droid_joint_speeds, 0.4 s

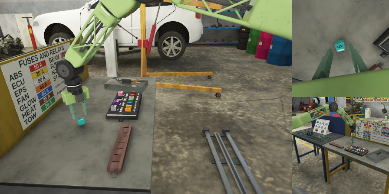R joints -18 70 66 0 44 33, 1024 318 53, 0 0 -100, -25 -97 0, 46. Torso joints 816. Base. Camera 326 781 510, 51 -75 -42, -83 -55 -2

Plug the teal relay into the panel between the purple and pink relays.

[0.00, 0.02, -0.01, 0.00, 0.00, 0.00, 0.56, -0.001, 0.000, 0.000, 0.000]
